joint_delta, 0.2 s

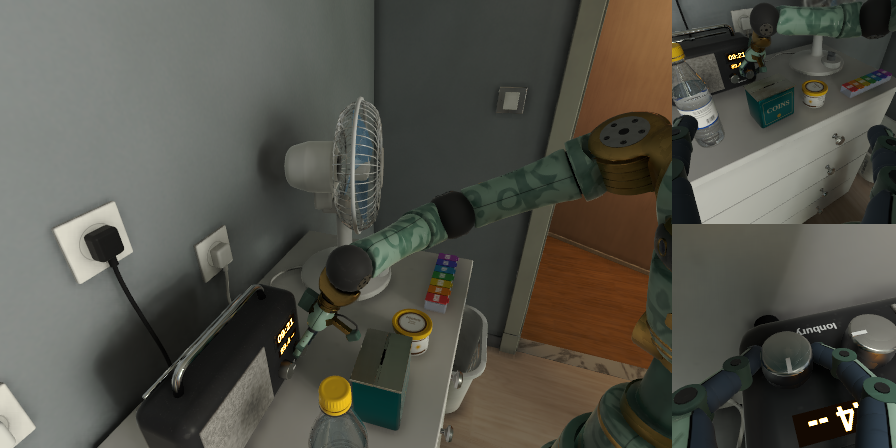R joints 54 38 -49 76 38 -76 -18, 534 -265 58, 43 -17 -89, 67 71 19, 21, tips 0 -15 96, 0 17 97. L joints 12 49 0 132 -73 59 -132, 324 101 246, 26 -94 -24, -96 -25 -9, 83, tips 0 50 96, 0 -49 97. Torso joints 427. Camera 622 166 521, -30 -83 -48, -93 36 -5

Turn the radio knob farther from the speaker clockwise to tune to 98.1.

R446538549541544592511485t500515493i500476489
